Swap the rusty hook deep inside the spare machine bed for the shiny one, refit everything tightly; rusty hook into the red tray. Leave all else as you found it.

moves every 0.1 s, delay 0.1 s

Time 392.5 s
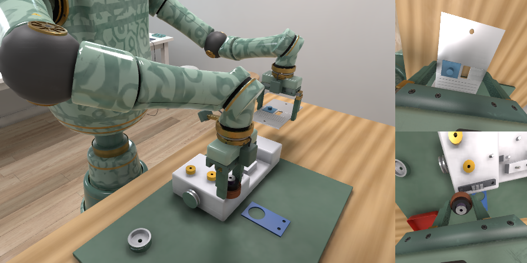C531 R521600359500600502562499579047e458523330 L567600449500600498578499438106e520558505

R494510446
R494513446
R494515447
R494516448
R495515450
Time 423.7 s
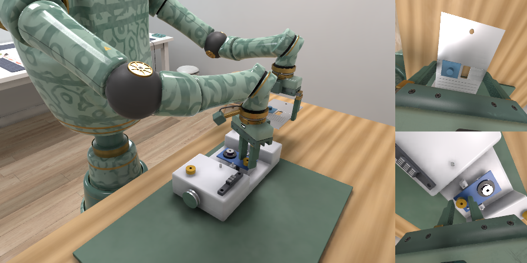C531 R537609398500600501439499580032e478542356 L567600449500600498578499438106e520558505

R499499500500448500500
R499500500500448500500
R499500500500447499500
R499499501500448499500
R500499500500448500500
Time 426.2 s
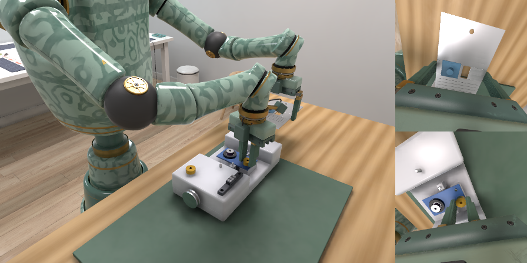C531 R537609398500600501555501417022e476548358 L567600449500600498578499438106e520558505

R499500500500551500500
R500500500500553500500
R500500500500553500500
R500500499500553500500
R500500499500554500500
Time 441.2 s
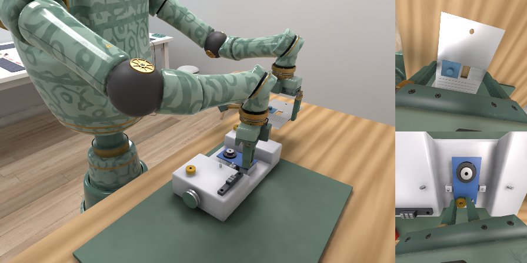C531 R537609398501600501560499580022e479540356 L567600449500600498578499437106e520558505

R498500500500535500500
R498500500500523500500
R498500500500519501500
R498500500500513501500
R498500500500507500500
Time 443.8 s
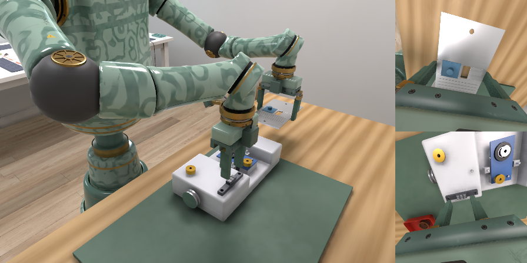C531 R523597374500600501562499578042e462532335 L567600449500600498578499438106e520558505

hold
hold
R500510501
R500519502
R499518501
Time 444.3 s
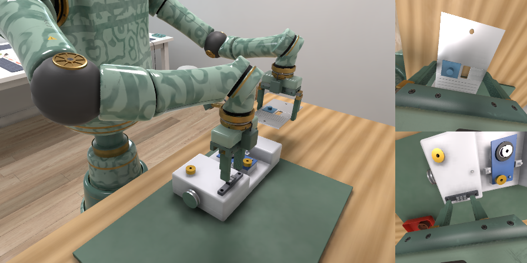C531 R523601374500600501562499578042e462535336 L567600449500600498578499438106e520558505

R499512500
R499506500
hold
hold
R500499500500500500472
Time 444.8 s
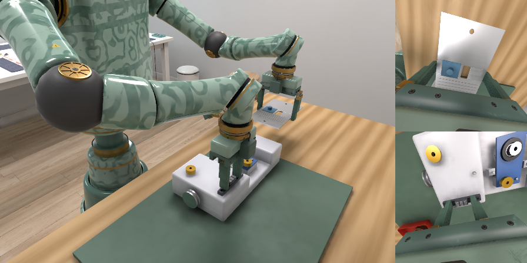C531 R523604374500600501562499578042e462536336 L567600449500600498578499438106e520558505

hold
hold
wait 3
R500492501
R501485504
R503486511
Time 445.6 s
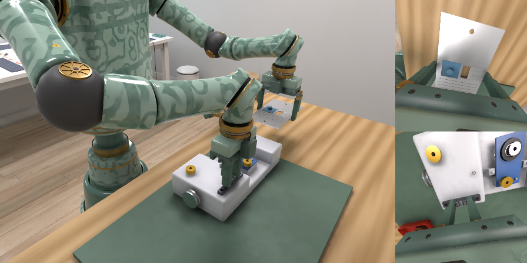C531 R524602374500600501562499578027e463535336 L567600449500600498578499438106e520558505

R506492520
R509496532
R512498541
R514499545
R513499543
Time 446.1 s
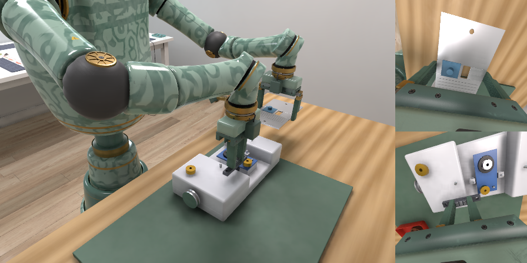C531 R528599387500600501562500578027e471534343 L567600449500600498578499438106e520558505

R510501535
R507504525
R504509514
R501512506
R499508501
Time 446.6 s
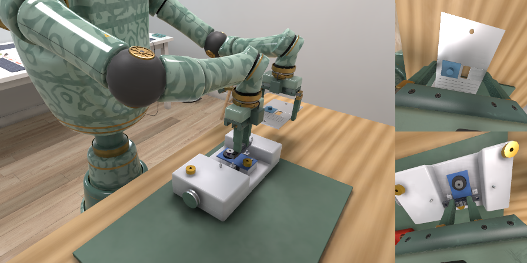C531 R533602404500600501562500578027e480537356 L567600449500600498578499437106e520558505

hold
hold
hold
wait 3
R500501500
R500504501
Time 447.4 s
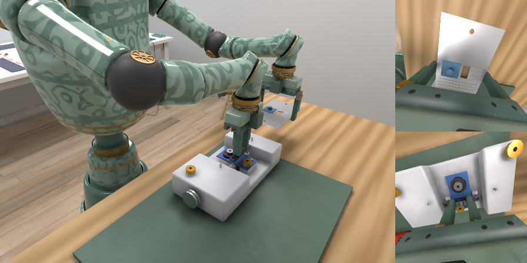C531 R533604404500600501562499578027e480538356 L567600449500600498578499438106e520558505

R499506501
R499507500
R499507500
R499507500
R500504501
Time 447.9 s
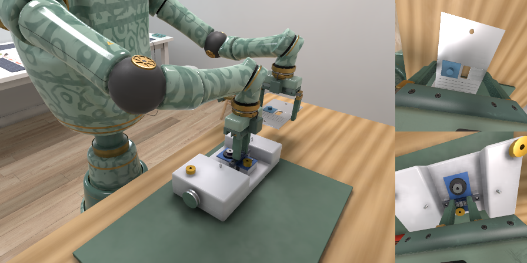C531 R533608404500600501562499578027e479540357 L567600449500600498578499438106e520558505

hold
hold
hold
R499501500500500500515
hold
hold
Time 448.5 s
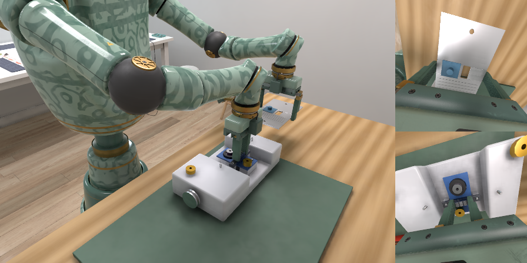C531 R533608404500600501562499578042e479540357 L567600449500600498578499438106e520558505

hold
R500495500
R500485500
R498478499500501500496
R493479497500502500500
R485485492500504500500 L495499495
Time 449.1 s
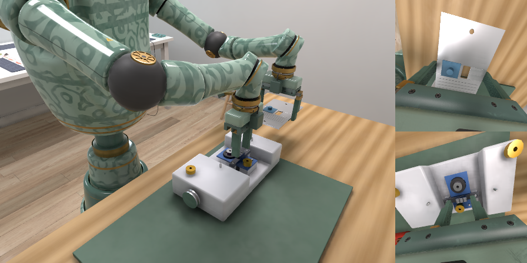C531 R532602404500600501563499578038e479536354 L567600449500600498578499438106e520557505

R474493485500505500500 L489498487
R464497479500505500500 L480498476
R457497475500506500500 L473498466
R455498473500506501500 L468498459
R455498474500506501500 L466498457
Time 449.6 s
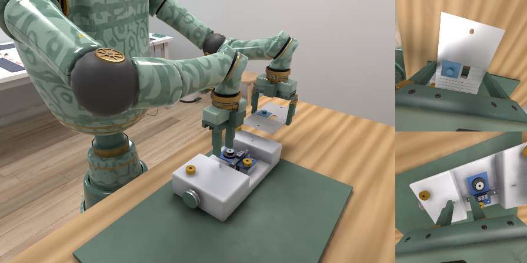C531 R518599395501600501569499572038e469533341 L559600440500600498578499438106e518559500

R461498478500506501500 L466498458
R472499484500504501500 L467498458
R483500490500502501500 L467498458
R492500496 L466498458e485499467
L470499463
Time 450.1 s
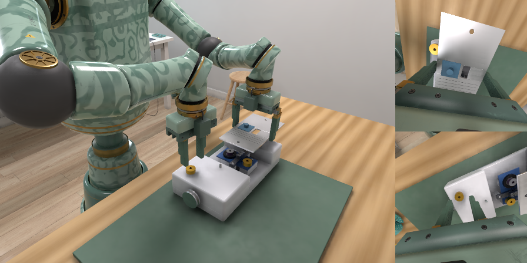C531 R500598385500600501575499566038e454531330 L541599417500600498578499438106e514558484

L477500472
L486503483
L493509493
L498510498
L499505500
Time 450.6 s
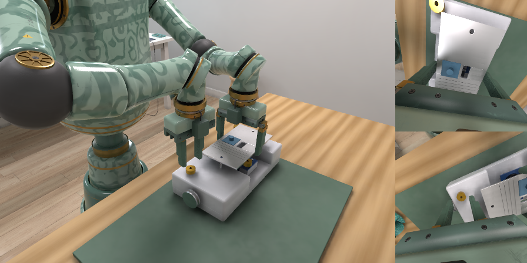C531 R500598385500600501575500566038e454531329 L530602404499600498578499438106e508558473

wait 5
L500499500
hold
hold
L500503500
L500508500
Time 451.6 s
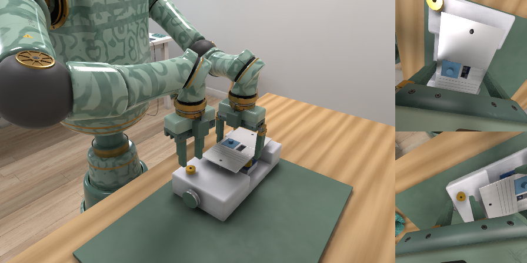C531 R500598385500600501575500566038e454531329 L530603403499600498578499438106e508558473

L499510500
L499510500
L500506500
hold
hold
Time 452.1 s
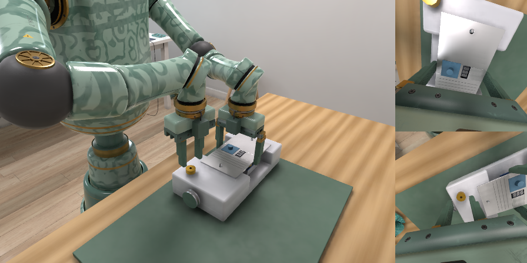C531 R500598385500600501575500566038e454531329 L530607403499600498578499438106e507559473

R500500500500483500500 L500501501500500500510
R500499500500464500500 L500499501
R500499500500453500500 L500489501
R499500500500447500500 L500478501500498500460
R499500500500444500500 L500478507500489500460
